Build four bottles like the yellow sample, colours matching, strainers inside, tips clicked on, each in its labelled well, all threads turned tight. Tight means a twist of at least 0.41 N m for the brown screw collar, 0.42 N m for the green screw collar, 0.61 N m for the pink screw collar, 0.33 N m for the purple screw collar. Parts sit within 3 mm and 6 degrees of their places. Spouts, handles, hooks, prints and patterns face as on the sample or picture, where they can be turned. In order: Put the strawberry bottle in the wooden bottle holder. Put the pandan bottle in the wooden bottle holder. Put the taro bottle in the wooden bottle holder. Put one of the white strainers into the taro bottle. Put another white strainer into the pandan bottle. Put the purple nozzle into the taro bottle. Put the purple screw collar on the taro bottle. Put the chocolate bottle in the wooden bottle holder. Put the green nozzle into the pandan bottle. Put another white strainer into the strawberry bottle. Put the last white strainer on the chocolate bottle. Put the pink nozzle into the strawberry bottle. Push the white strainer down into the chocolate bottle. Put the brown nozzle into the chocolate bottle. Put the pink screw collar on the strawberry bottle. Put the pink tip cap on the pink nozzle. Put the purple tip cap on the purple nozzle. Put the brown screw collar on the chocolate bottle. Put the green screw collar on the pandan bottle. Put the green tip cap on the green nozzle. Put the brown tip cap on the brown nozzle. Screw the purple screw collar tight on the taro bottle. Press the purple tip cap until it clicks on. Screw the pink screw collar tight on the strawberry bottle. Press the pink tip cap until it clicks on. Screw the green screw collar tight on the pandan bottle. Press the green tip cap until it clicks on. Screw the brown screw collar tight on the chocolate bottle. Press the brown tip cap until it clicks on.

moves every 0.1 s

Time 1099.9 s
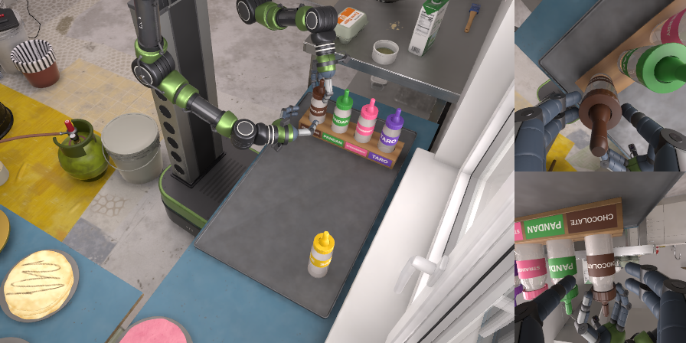C553 R537758497564521574425500566064t500459645i512540647m488540647e419715509 L550744513500600500527500404051t500535645i512467647m488466647e495717593

L499499501500513500500t500502500
Lt500495500i500505500m500505500
Lt500495500i500505500
Lm500505500
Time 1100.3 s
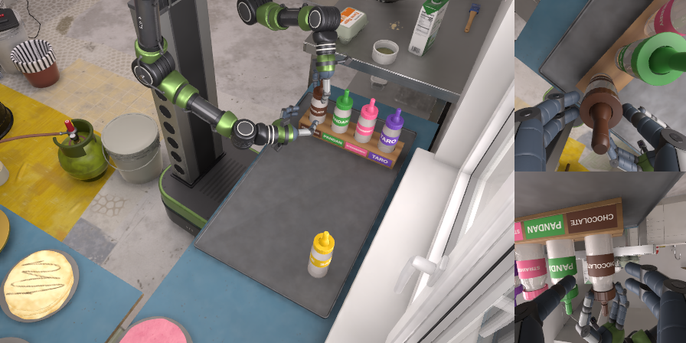C553 R537758497564521574425500566064t500459645i512540647m488540647e419715509 L550744513500600501514501401051t500534645i512467647m488467647e496717593

Lt500495500i500504500m500505500
Lt500494499i500505499m500505499
Lt500485497i500511498m500511498
L499500500499495500500t500478493i500517495m500517495
L499499500499484500500t500480494i500515496m500516496
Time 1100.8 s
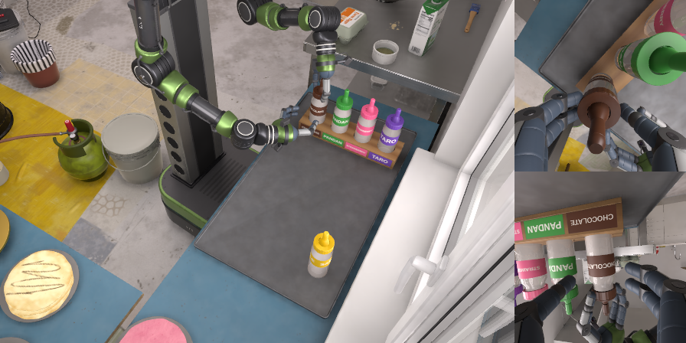C553 R537758497564521574425500566064t500459645i512540647m488540647e419715509 L550744513500600500515500401044t500530645i512470646m488469647e496717593

L499500500500480500500t500491498i500508499m500508499
L499500501500484500500t500501500i500499500m500499500
Lt500503500i500498500m500498500
L500501501t500504500i500497500m500497500
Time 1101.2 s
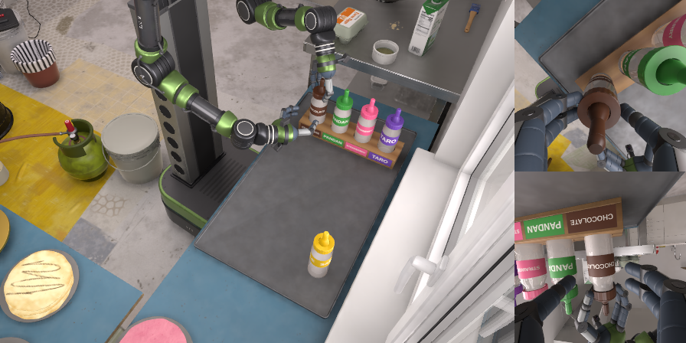C553 R537758497564521574425500566064t500459645i512540647m488540647e419715509 L550744513500600500532500405047t500532645i512469646m488468647e495717594

L499502501500499500500t500504500i500496500m500496500
Lt500508500i500492500m500492500
L499504501t500507501
L499507501
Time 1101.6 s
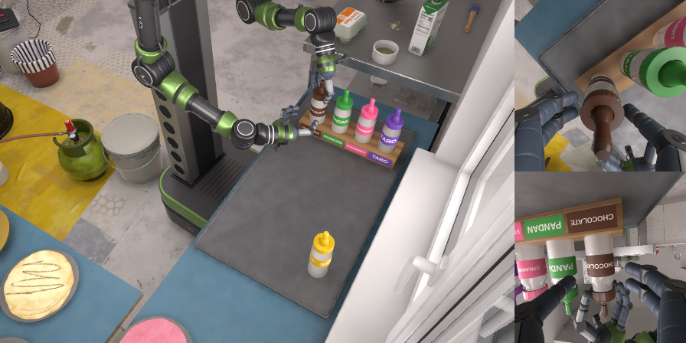C553 R537758497564521574425500566064t500459645i512540647m488540647e419715509 L550745513500600500533500405060t500539645i512462646m488462647e495717594

L499514501
L499521501
L499525501
L499525501
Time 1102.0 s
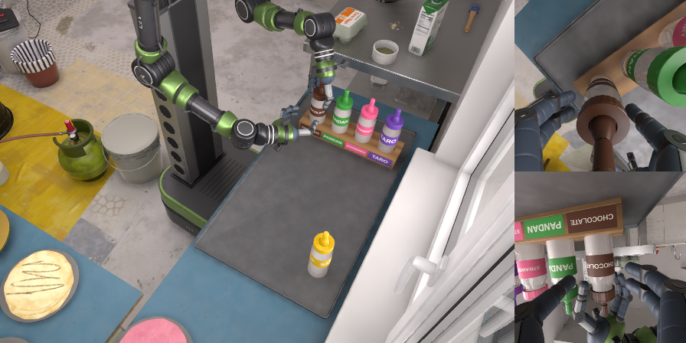C553 R537758497564521574425500566064t500459645i512540647m488540647e419715509 L550750513500600500533501405064t500541646i512460646m488460647e494717595

L500522500
L499519500
L499518501
L499519502
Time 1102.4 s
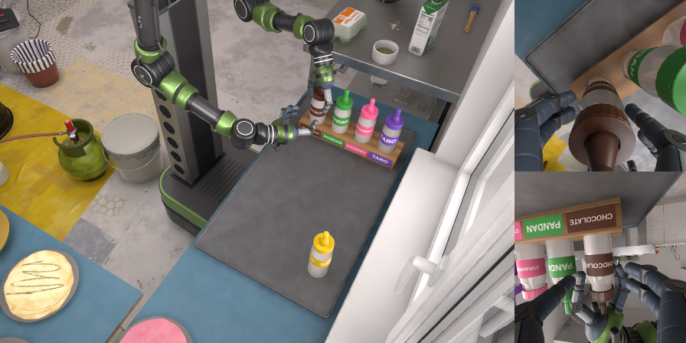C553 R536758497564521574425500566064t500459645i512540647m488540647e419715509 L551755513500600499533499405064t500541646i512460646m488460647e493717596

L499520503
hold
L499518503
L499515503
L499508503
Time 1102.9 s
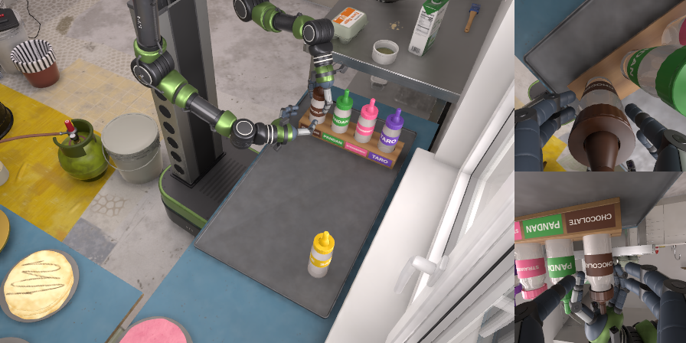C553 R536758498564521574425500566064t500459645i512540647m488540647e419715509 L551755513501600498533498405064t500541646i512460646m488460647e493717596

L499498503
L499484502
L499467501
L499449500
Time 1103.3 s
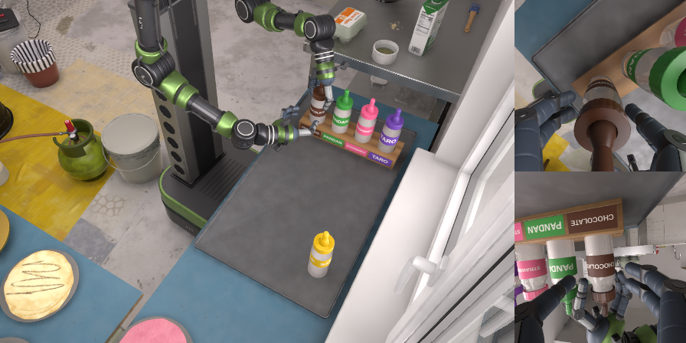C553 R537758497564521574425500566064t500459645i512540647m488540647e419716509 L551749513500600500532500405064t500541646i512460646m488460647e494717596

L499438501
L499437501
L499442501
L499454501
